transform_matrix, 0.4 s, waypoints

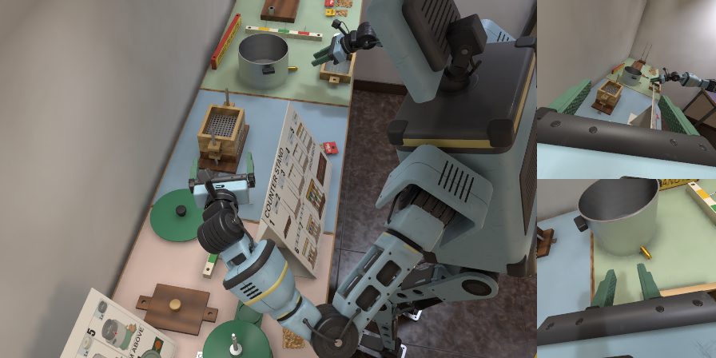R 598 -442 111, 77 21 -60, 25 -97 0, 35. L 503 342 395, 50 -85 -13, -85 -51 8, 110. Base. Camera 77 925 1220, 29 -55 -78, -89 -46 -1
right matrix: 0.580 0.255 0.774 0.598 0.151 -0.967 0.205 -0.442 0.800 -0.002 -0.599 0.111; gripper: 0.035
left matrix: 0.137 -0.854 0.503 0.503 -0.071 -0.515 -0.855 0.342 0.988 0.082 -0.131 0.395; gripper: 0.110
base: 0.000 0.000 0.000

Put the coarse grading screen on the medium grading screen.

right matrix: 0.578 0.248 0.777 0.552 0.145 -0.969 0.201 -0.593 0.803 -0.003 -0.596 0.085
left matrix: 0.138 -0.853 0.503 0.504 -0.071 -0.515 -0.854 0.342 0.988 0.083 -0.131 0.394
